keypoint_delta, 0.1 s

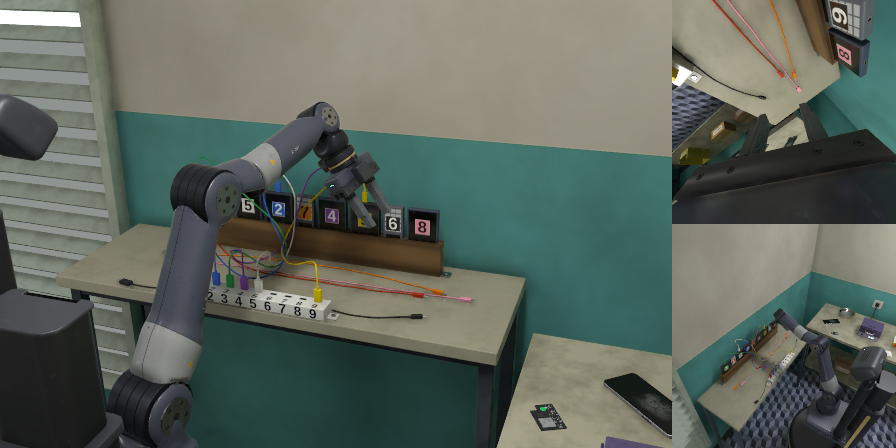R 69 602 1502, 52 84 -14, 61 -25 75, 46. Base. Camera 1639, -1 38 92, 100 2 0

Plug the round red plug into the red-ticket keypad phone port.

R524534504516487485505496495
